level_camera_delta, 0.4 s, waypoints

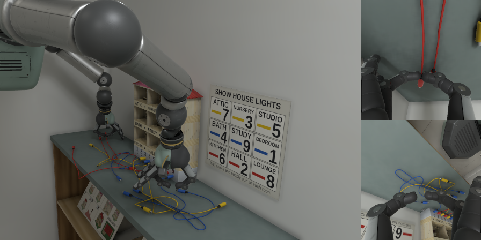R -5 410 833, 4 97 25, -98 0 18, 12, tips 0 -16 129, 23 100 132, 0 14 131, -23 103 129. L -364 519 1612, -4 96 29, -96 4 -27, 1, tips 0 11 129, 23 -83 142, 0 -8 131, -23 -84 142. Base. Camera 542, 1 25 97, 100 -4 0

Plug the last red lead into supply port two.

R500500500500500500501t500500500i500504497m500500500r500499501 L499470456525521501499t500497499i500497499m500504498r500497499 B500500500
